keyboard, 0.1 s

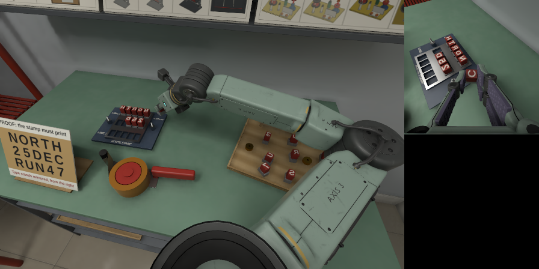R -139 428 499, -52 70 50, 69 0 72, 21. Base. Head 12 49. Camera 1336, 0 76 65, 100 0 0

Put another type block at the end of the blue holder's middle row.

> a29 r1 q6 x6
